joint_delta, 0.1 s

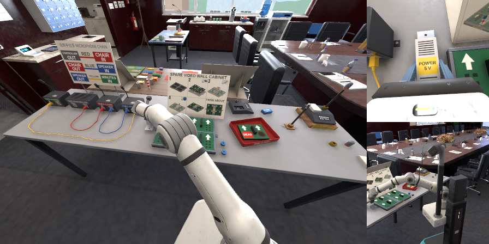R joints -72 58 59 -39 43 70, 399 732 833, 53 26 -80, 44 -90 -1, 54. Torso joints 395. Base. Camera -9 197 1428, 58 39 -72, 56 -83 0

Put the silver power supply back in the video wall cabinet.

R498463500521529471490 B500500500
